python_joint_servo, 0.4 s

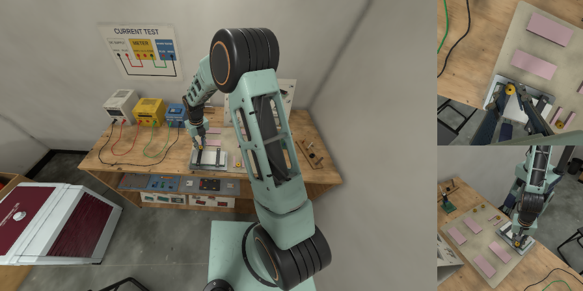R joints -24 41 8 97 -8 43 -1, 485 259 73, 0 0 -100, 59 -81 0, 25. Torso joints 359. Base. Camera -4 138 689, 63 3 -78, 4 -100 0
arm.servo_j([-0.420, 0.707, 0.133, 1.690, -0.131, 0.749, -0.013])
arm.gripper.move(0.025)
torso.move(0.359)
base.move(0.000, 0.000, 0.000)

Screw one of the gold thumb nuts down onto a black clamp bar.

arm.servo_j([-0.568, 0.703, -0.067, 1.690, 0.067, 0.745, 0.671])
arm.gripper.move(0.019)
